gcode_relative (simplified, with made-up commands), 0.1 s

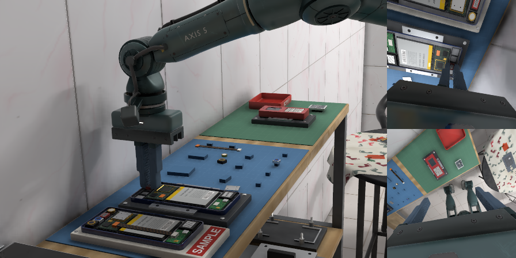R 416 30 282, 0 0 -100, 0 -100 0, 110. L 405 627 33, 0 2 -100, 96 29 0, 9. Camera -260 1240 382, 65 -71 -28, -75 -66 -4

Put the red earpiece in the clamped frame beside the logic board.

T2 G91 G1 X0.0 Y0.0 Z0.0 A0.0 B0.0 C0.0 S16.2
